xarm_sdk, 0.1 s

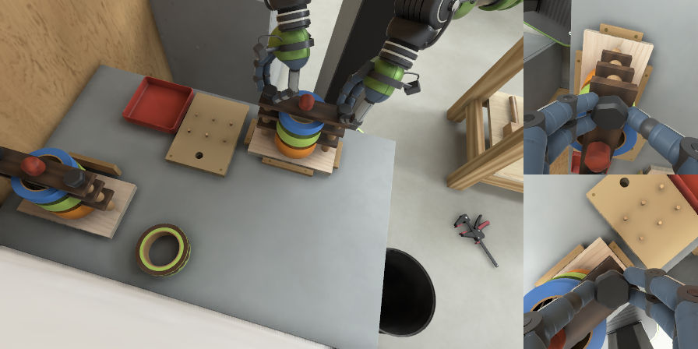R 427 -66 1011, 24 -12 -96, -27 -96 5, 25, tips 0 -22 145, 12 21 146, -12 21 146. L 370 94 1011, 8 -26 -96, 90 44 -5, 24, tips 0 22 144, 12 -19 146, -12 -20 146. Base. Camera 820 149 1521, -38 -20 -91, -58 82 6
right.set_servo_cartesian([426.8, -65.7, 1010.7, 177.1, -15.4, -15.0])
right.set_gripper_position(171)
right.move_thumb(0.0, -21.5, 144.9)
right.move_index(11.5, 20.7, 146.3)
right.move_middle(-11.5, 21.1, 146.4)
left.set_servo_cartesian([369.7, 94.2, 1011.2, -177.3, 15.3, 116.6])
left.set_gripper_position(162)
left.move_thumb(0.0, 21.6, 144.1)
left.move_index(11.5, -19.5, 145.6)
left.move_middle(-11.5, -19.8, 145.9)
base.move(0.0, 0.0, 0.0)

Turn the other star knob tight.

right.set_servo_cartesian([428.4, -64.8, 1011.6, 178.0, -16.1, -42.4])
right.set_gripper_position(69)
right.move_thumb(0.0, -12.9, 142.3)
right.move_index(11.5, 14.7, 144.8)
right.move_middle(-11.5, 13.8, 144.6)
left.set_servo_cartesian([371.1, 94.6, 1011.6, -178.3, 15.7, 89.8])
left.set_gripper_position(63)
left.move_thumb(0.0, 7.1, 139.2)
left.move_index(11.5, -9.8, 142.6)
left.move_middle(-11.5, -7.4, 142.0)
base.move(-0.1, 0.0, 0.0)
